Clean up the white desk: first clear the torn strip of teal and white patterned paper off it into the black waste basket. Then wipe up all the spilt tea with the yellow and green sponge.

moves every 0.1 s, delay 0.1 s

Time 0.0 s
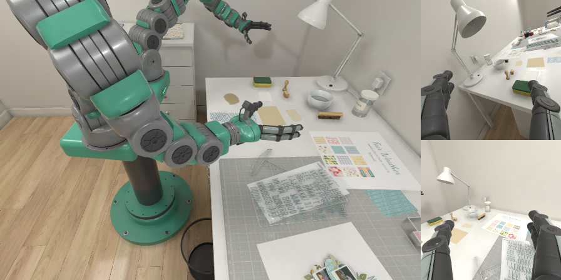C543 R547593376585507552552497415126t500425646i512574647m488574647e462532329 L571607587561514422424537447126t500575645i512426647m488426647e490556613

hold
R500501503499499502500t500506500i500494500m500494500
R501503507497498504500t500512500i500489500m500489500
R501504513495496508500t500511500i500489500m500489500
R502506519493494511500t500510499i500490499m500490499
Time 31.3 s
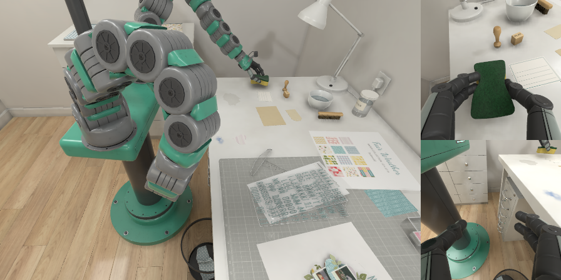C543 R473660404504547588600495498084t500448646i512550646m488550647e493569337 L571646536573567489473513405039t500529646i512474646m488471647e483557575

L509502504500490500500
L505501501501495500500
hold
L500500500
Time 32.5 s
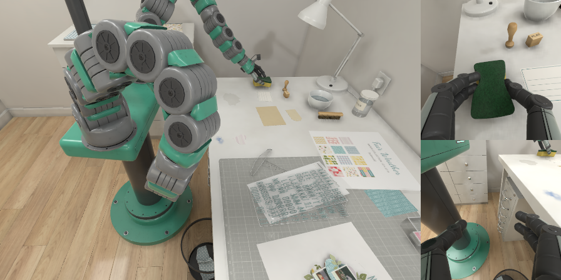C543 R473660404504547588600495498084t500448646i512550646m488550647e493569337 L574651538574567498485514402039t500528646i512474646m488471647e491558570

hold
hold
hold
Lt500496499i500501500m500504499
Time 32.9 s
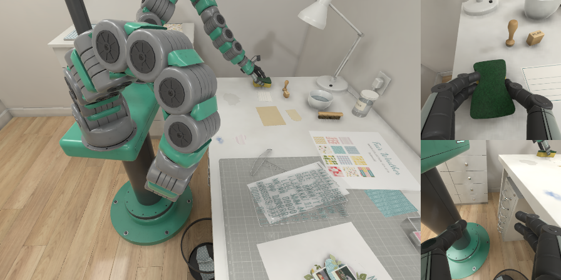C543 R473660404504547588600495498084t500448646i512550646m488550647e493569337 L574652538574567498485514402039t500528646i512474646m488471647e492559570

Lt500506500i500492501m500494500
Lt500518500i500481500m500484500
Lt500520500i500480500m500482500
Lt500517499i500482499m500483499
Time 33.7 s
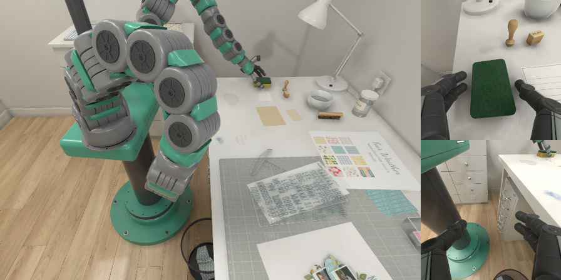C543 R473660404504547588600495498084t500448646i512550646m488550647e493569337 L574652538574567498485514402084t500551645i512450647m488450647e492559570

L499487500
L498476500499499500500t500505500i500495500m500495500
L498464500498498500500t500511500i500489500m500489500
L499456500497497500500t500516501i500484500m500484500
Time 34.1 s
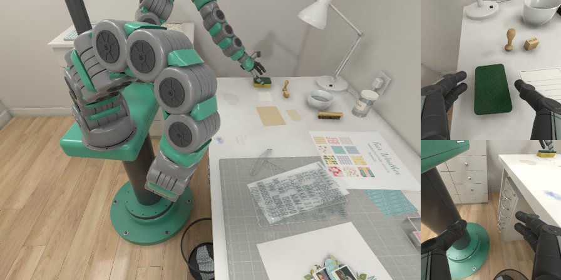C543 R473660404504547588600495498084t500448646i512550646m488550647e493569337 L574645538574567498486513402087t500552645i512448647m488448647e491553569

L501452500495496500500t500517501i500483500m500483500
L502451500494495500500t500512501i500486500m500485500
L502454500494494500500i500491499m500491499
L501462499494495500500t500505499
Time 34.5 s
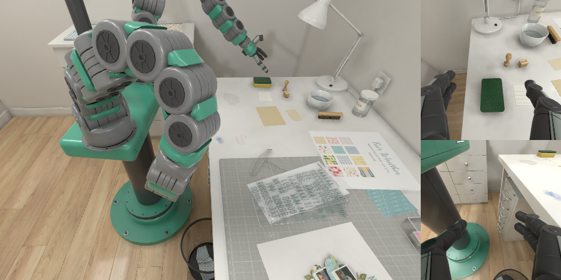C543 R473660404504547588600495498084t500448646i512550646m488550647e493569337 L574625538574567499493506400126t500571646i512428647m488428647e486534563

L502472500495496500500
L501483500497498500500i500499500
hold
hold
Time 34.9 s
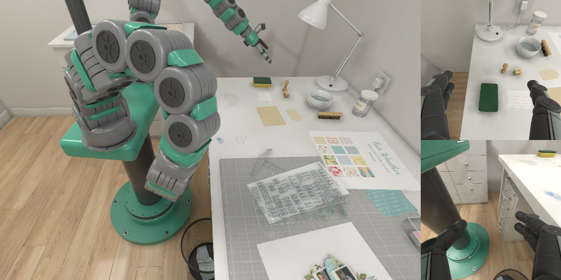C543 R473660404504547588600495498084t500448646i512550646m488550647e493569337 L574614538574567498498500400126t500575645i512426646m488426646e483522557

L501500501
hold
hold
L500500500
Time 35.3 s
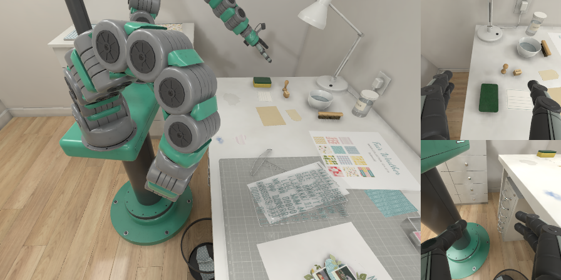C543 R473660404504547588600495498084t500448646i512550646m488550647e493569337 L574614538574567498498500400126t500575645i512426646m488426646e483522557

hold
hold
hold
hold
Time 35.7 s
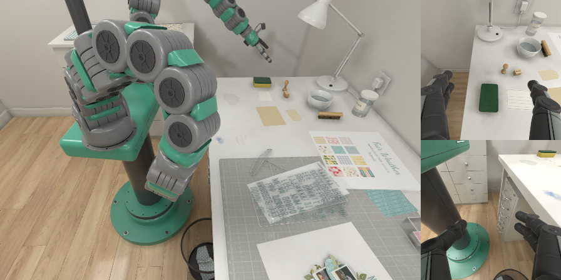C543 R473660404504547588600495498084t500448646i512550646m488550647e493569337 L574614538574567498498500400126t500575645i512426646m488426646e483522557

hold
hold
hold
hold
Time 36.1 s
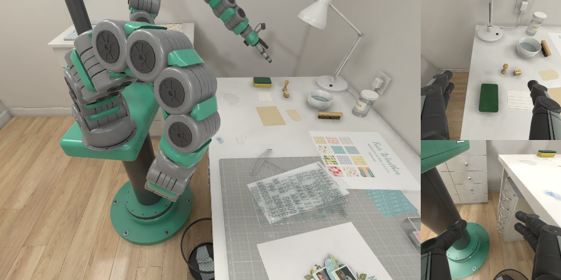C543 R473660404504547588600495498084t500448646i512550646m488550647e493569337 L574614538574567498498500400126t500575645i512426646m488426646e483522557

hold
hold
hold
hold
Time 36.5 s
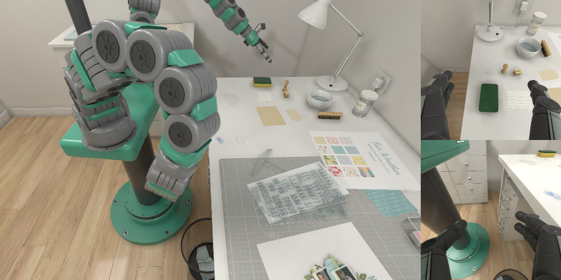C543 R473660404504547588600495498084t500448646i512550646m488550647e493569337 L574614538574567498498500400126t500575645i512426646m488426646e483522557

done
